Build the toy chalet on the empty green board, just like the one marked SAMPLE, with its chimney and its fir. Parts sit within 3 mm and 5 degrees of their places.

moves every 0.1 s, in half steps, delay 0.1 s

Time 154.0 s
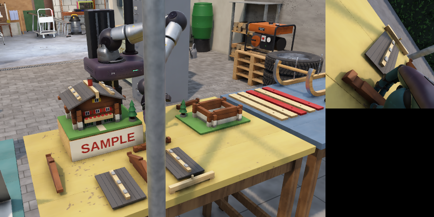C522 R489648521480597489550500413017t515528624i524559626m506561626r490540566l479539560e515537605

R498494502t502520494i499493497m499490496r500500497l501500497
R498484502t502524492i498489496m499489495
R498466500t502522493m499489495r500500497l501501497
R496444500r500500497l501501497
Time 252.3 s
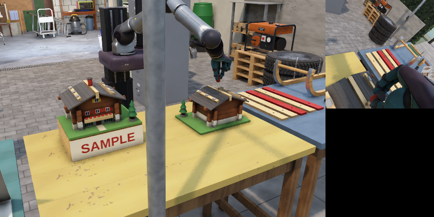C522 R565599586505599510554489584008t515536624i523558625m505561625r490543556l478542551e508519626

R504516502
hold
hold
hold
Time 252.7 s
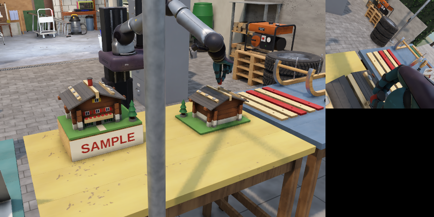C522 R566600586505599510554489584008t515536624i523558625m505561625r490543556l478542551e508520626

hold
hold
hold
R494498500
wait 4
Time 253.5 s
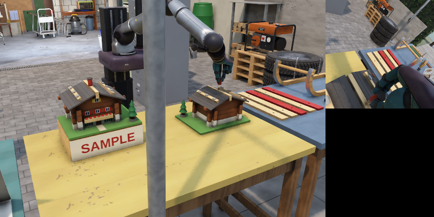C522 R565600586505599510554489584008t515536624i523558625m505561625r490543556l478542551e508520625

R492502500498500498500
R488508500496500496500
R488514500
R492516502
R496516502t500519492i499490496m500488494
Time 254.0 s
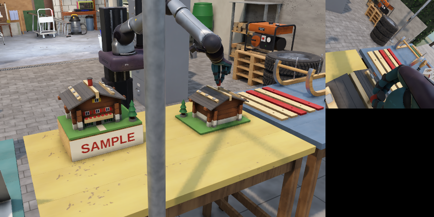C522 R564603586507599508553490584008t515536624i523558625m505561625r490543556l478542551e508519626

R498514502
R498514502
R498514500
R496514500
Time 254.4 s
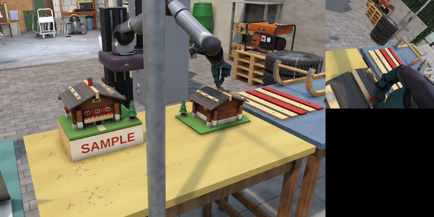C522 R564606586507599508553490584008t514536624i524557624m506561625r490543556l478542551e509521626

R496512500
R496508500
R498506502
hold
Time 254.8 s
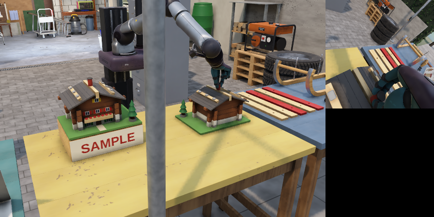C522 R564607586507599508553490584008t514536624i524557624m506561625r490543556l478542551e509522625

hold
hold
R496498500
hold
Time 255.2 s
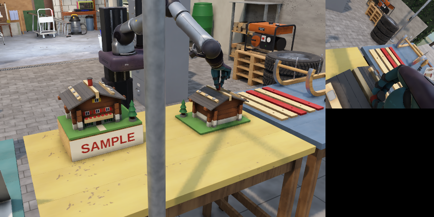C522 R564607586507599508553490584008t514536624i524557624m506561625r490543556l478542551e509522625

hold
hold
Rt501515495i498494498m500491496
R498496502t500505499i499498500m500497499
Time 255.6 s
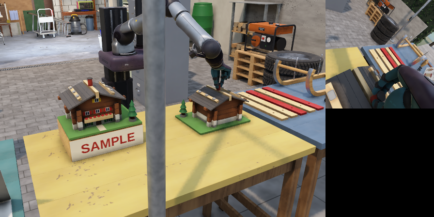C522 R564607586507599508553490584008t514536624i524557625m506561625r490543556l478542551e509522625

Rt500499500i500501500m500501500
Rt500497500i500503500m500503500
Rt500496500i500505500m500505500
R496496500
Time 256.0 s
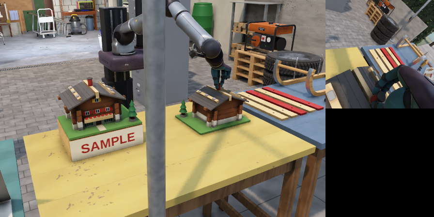C522 R564607586507599508553490584014t514533624i524560625m506564625r490543556l478542551e509522625

Rt500497500i500504500m500502500r500499501l500500501
Rt501497500i500503500m500499500r500498504l501498503
Ri500503500m500499500r500499503l501497504
Rt501493500i500507500m501505500r500499506l500499503
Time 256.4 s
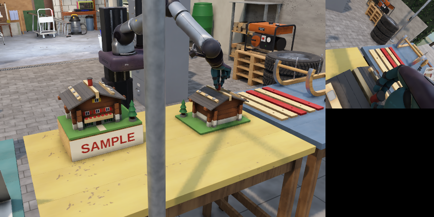C522 R564607586507599508553490584021t515529624i524564625m506565625r490541559l479540554e509521625

R498490502t500484500i500516500m501515500l500499502
R498478502r500500503l500500502
R496456502r500500502
R490434506t500496500i499503500r500500502l501500502
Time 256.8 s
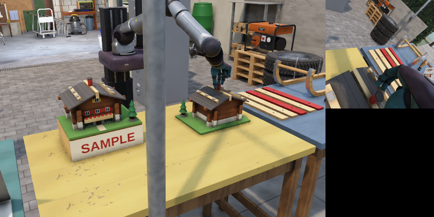C522 R564603586507599508553490584051t515514624i524580625m507580625r490541563l478539557e508520626

R476414516r500500502
R462402528r500500502l500500502
R446408540l500500502
R438424546r500499501
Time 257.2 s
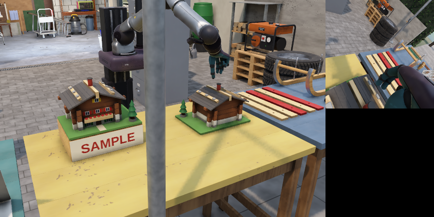C522 R560590589507599508553490584052t515513624i523580625m507580625r490541565l478539559e504509632

R446450540
R462474528
R478496514
R490506506
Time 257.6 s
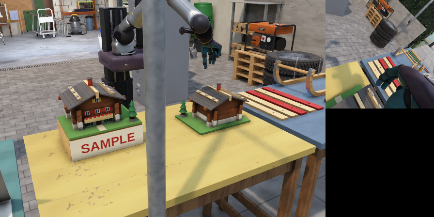C522 R553584595507599508553490584052t515513624i523580625m507580625r490540566l478539559e500501637

R494508502
R496504502
hold
hold
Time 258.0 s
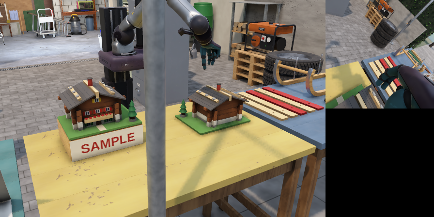C522 R553585595507599508553490584052t515513624i523580625m507580625r490540566l478539559e500501637

hold
hold
hold
hold
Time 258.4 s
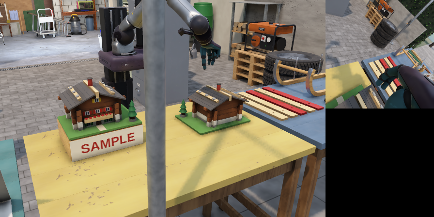C522 R553585595507599508553490584052t515513624i523580625m507580625r490540566l478539559e500501637

hold
hold
hold
hold
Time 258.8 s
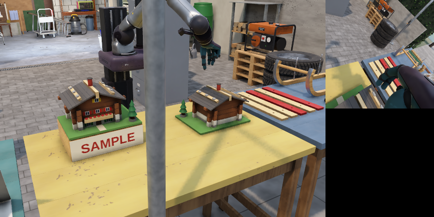C522 R553585595507599508553490584052t515513624i523580625m507580625r490540566l478539559e500501637

done
